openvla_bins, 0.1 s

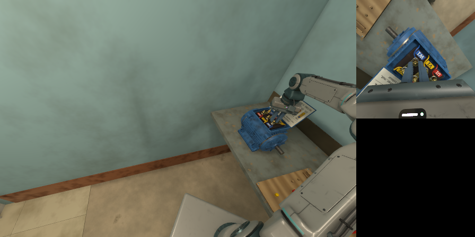R 509 5 730, 0 69 73, -91 -30 28, 12. Base. Camera 750, 0 -69 -73

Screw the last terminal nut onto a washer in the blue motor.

128 129 129 128 128 128 0 128 128 128
